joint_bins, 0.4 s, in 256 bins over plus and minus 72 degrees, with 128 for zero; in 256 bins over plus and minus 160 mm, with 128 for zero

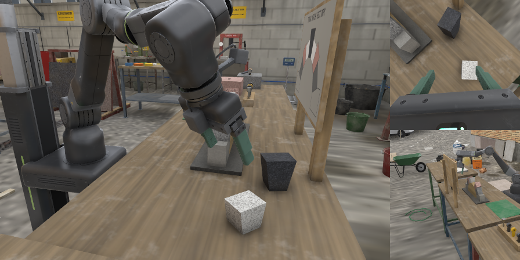R joints 37 51 35 28 91 96, 628 -373 143, 32 35 -88, 74 -67 0, 88. Torso joints 329. Base. Camera 654 -828 333, -18 93 -32, 98 19 1

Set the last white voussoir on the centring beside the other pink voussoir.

135 138 122 139 122 129 204 128 128 128 128
